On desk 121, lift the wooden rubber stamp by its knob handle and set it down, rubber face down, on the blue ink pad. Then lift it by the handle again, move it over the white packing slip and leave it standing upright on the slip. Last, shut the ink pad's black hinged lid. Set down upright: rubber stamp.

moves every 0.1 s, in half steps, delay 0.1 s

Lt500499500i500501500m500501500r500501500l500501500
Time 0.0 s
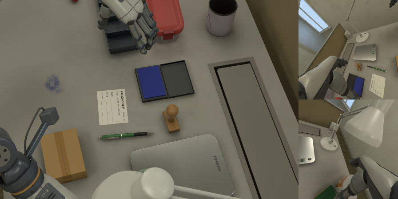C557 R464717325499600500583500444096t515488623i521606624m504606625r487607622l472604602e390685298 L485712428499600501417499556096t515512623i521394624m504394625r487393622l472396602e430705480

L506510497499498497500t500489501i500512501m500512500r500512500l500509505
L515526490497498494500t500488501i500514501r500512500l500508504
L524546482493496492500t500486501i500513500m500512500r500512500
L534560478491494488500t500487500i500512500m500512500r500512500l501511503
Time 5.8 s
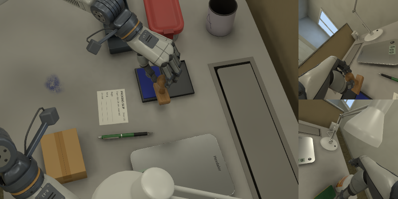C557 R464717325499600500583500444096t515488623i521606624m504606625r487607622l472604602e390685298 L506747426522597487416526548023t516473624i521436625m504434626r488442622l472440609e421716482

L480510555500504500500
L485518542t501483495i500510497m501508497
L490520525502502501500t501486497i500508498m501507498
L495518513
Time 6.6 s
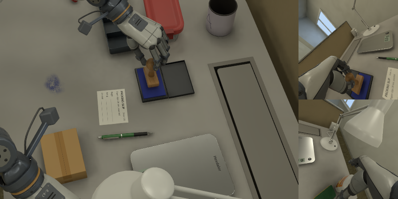C557 R464717325499600500583500444096t515488623i521606624m504606625r487607622l472604602e390685298 L501752440522597486418526551023t516474625i521436625m504435626r488442622l472440609e410723483

L500502500
L500506500
L500510500
L500510500
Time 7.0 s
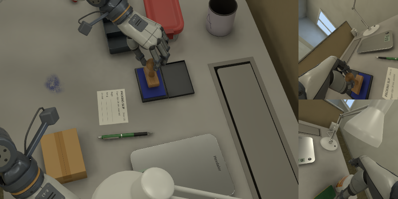C557 R464717325499600500583500444096t515488623i521606624m504606625r487607622l472604602e390685298 L501753440522597486418526551023t516474624i521436625m503435626r488442622l472440609e410723483

L500510500
L500512500
L500512500
L500512500
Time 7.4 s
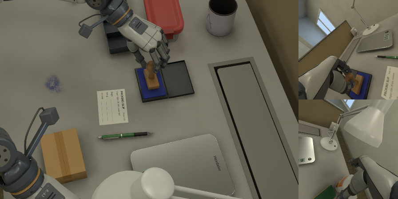C557 R464717325499600500583500444096t515488623i521606624m504606625r487607622l472604602e390685298 L501755440522597486418526551023t516474624i521436625m503435626r488442622l472440609e409723482

L500512500
L500500500t500483495i499510497m501507497
Lt500482495
hold
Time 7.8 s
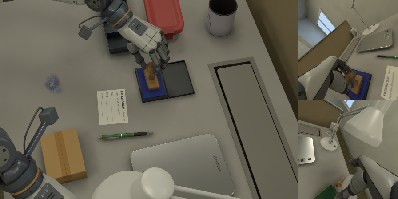C557 R464717325500600500583500444096t515488623i521606624m504606625r487607622l472604602e390685298 L501756440522597486418526551023t516473624i521436625m504435625r488442622l472440609e409724482

Li500510497m501508497
L500500500
hold
Lt500488497i499506498m500505498
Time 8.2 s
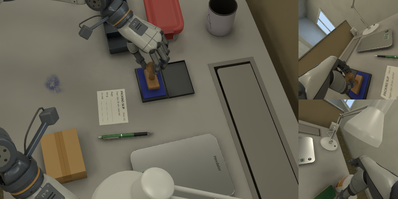C557 R464717325499600500583500444096t515488623i521606624m504606625r487607622l472604602e390685298 L501756440522597486418526551023t515473624i521436625m504435625r488442622l472440609e409724482

Lt500497500i500501500m500501500
Lt500502500i500498500m500499500r500498500l500498500
Lt500503500i500497500m500497500r500496500l500496500
Lt500506500i500493500m500494500r500491500l500491500
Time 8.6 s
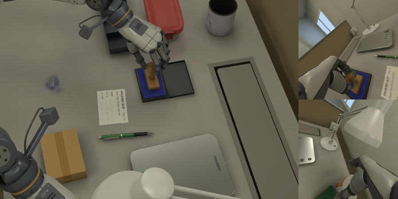C557 R464717325499600500583500444096t515488623i521606624m504606625r487607622l472604602e390685298 L501756440522597486418526551027t515475625i521435625m504433626r488441622l472439609e409724482

Lt500507500i500492500m500492500r500490500l500489500
Lt500504500m500495500r500489500l500489500
Lt500501500r500492500
Lt500499500
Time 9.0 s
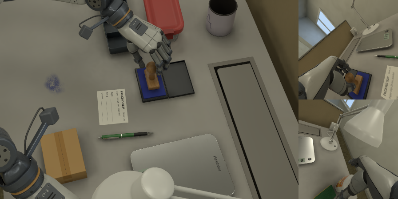C557 R464717325499600500583500444096t515488623i521606624m504606625r487607622l472604602e390685298 L501756440522597486418526551040t515481625i521427625m504426626r488429622l472426609e409724482

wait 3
Lt500494500i500505500m500506500r500505500l500505500
hold
Lt500494500i500505500m500506500r500505500l500505500
Lt500495500i500505500m500506500r500505500l500505500
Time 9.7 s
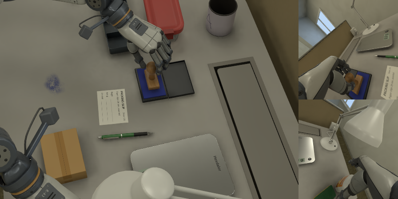C557 R464717325499600500583500444096t515488623i521606624m504606625r487607622l472604602e390685298 L501756440522597486418526551031t515476625i521430625m504430626r488429622l472428609e409724482

Lt500495500i500505500m500506500r500505500l500505500
Lt500500499i500505500m500501500r500505500l500505500
Lm500500499r500505500l500505500
Lt500490498i499503499m500504498r500506500l500505500
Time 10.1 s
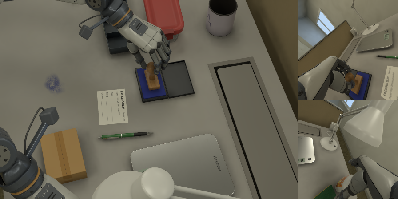C557 R464717325499600500583500444096t515488623i521606624m504606625r487607622l472604602e390685298 L501756440522597486418526551026t515475625i521435626m504434626r488435622l472434609e409724482

Lt501481496i499506498m500506498r500504500
Lt501481496
L500496500t501484496i500508498m500507498
L500482500
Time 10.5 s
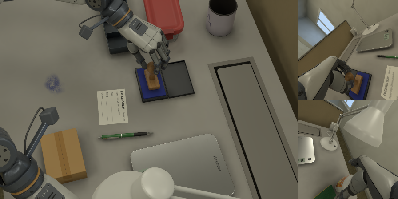C557 R464717325499600500583500444096t515488623i521606624m504606625r487607622l472604602e390685298 L501756440522597486418526551023t516472624i521435626m504433626r488441622l472439609e409724482

L493468496m501508497
L473464482500502500500
L452472467500506500500
L433484452500508500500
